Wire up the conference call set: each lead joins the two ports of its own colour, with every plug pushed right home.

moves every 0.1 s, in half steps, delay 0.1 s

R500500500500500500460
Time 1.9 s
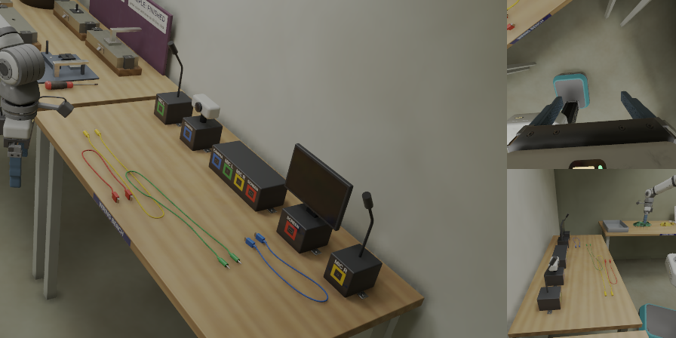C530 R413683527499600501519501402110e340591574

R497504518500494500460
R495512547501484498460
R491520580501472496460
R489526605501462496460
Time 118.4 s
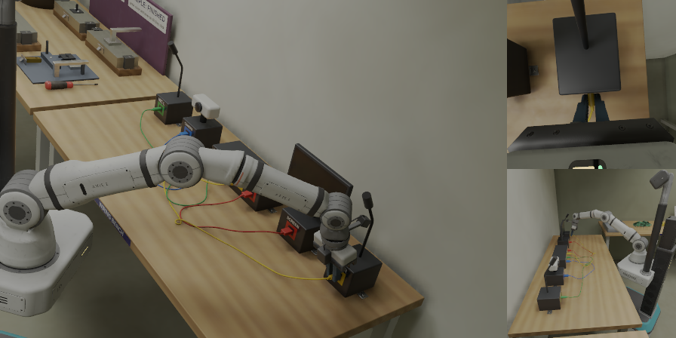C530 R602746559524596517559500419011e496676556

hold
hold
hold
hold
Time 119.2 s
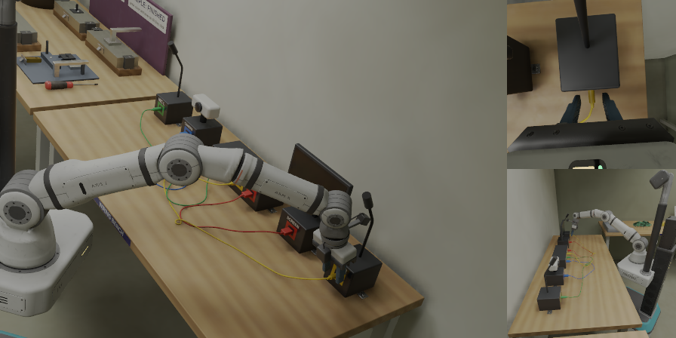C530 R601743558524596517559500419040e495675556

R456428469
R441428459
R431430451
R428434447
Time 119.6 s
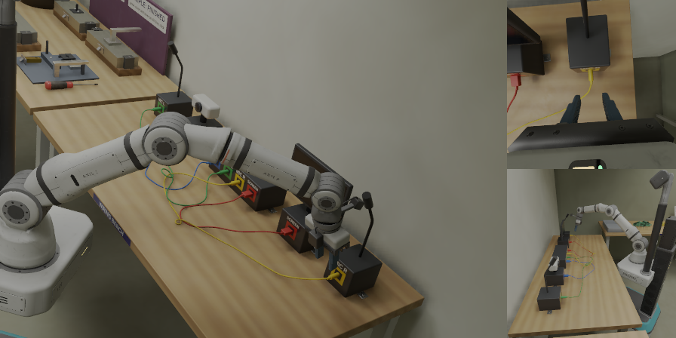C530 R591728551524595517559500419040e486662553

R433442451
R448456463
R465470474
R483486487
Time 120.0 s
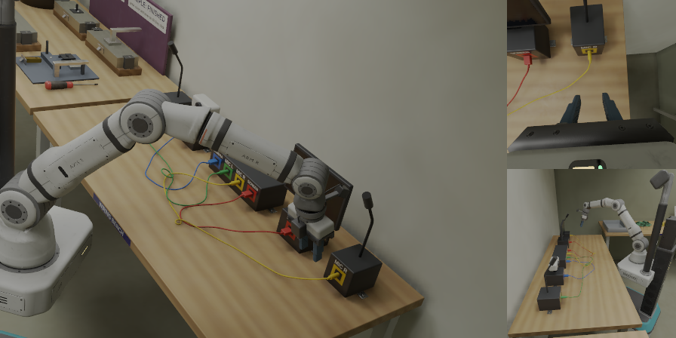C530 R578717542524595518559500419040e474649550

R495496496
hold
hold
hold
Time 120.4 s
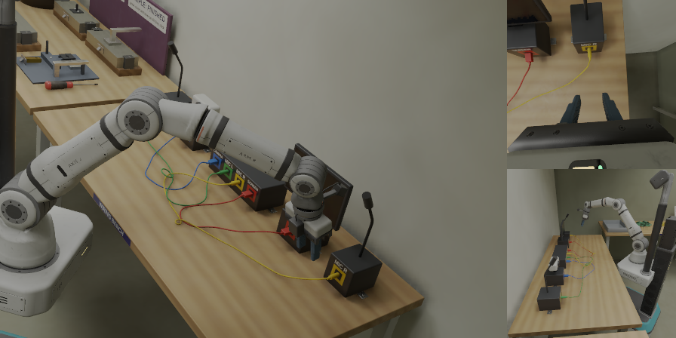C530 R577716541524595518559500419040e472648549

hold
hold
hold
hold
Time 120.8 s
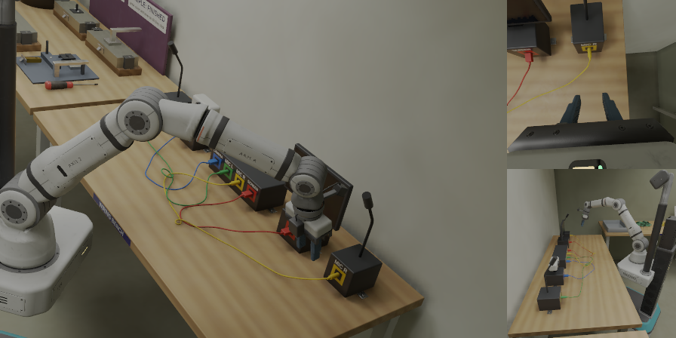C530 R577716541524596517559500419040e472648549

hold
hold
hold
hold
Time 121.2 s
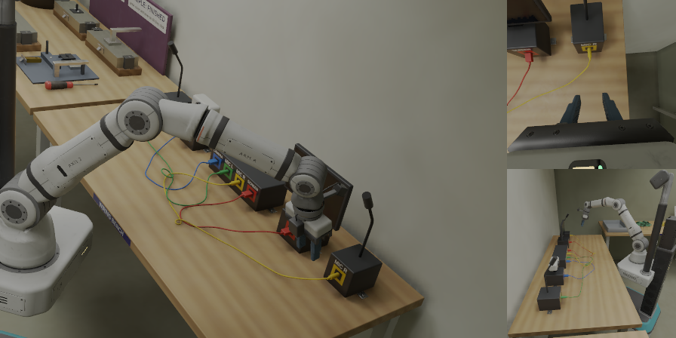C530 R577716541524596517559500419040e472648549

done
